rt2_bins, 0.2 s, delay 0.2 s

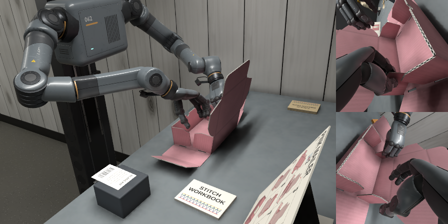R 568 -52 132, 41 2 -91, 19 98 11, 61, tips 17 8 124, 27 86 125, 6 85 125, -16 83 121. L 578 160 59, 48 5 -88, -30 95 -11, 0, tips 17 -41 122, 24 -55 124, 6 -56 124, -13 -54 121. Base. Camera 1089 -874 627, -55 72 -43, 81 58 -8

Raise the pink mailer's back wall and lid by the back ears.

0 130 128 125 129 124 127 126 128 130 128 128 127 128 128 126 128 128 127 128 128 128 128 128 128 128 254 128 128 128 128 128 128 128 128 128 128 128 128 128 128 128
